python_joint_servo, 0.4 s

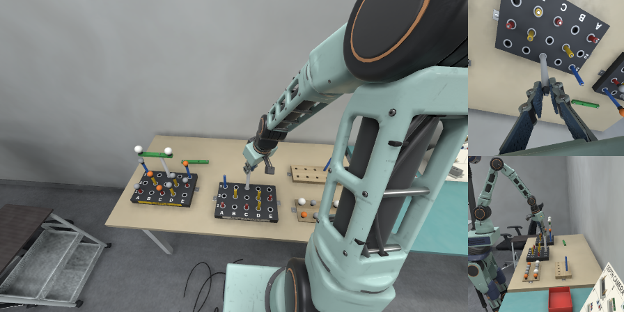R joints 4 20 15 129 7 17 -34, 457 108 182, 24 17 -96, -60 80 -1, 15. Torso joints 422. Base. Camera -1 141 758, 67 5 -74, 7 -100 0
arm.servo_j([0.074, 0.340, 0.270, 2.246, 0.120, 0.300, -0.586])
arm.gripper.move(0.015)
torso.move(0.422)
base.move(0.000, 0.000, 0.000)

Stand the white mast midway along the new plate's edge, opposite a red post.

arm.servo_j([0.100, 0.345, 0.293, 2.242, 0.122, 0.307, -0.626])
arm.gripper.move(0.031)
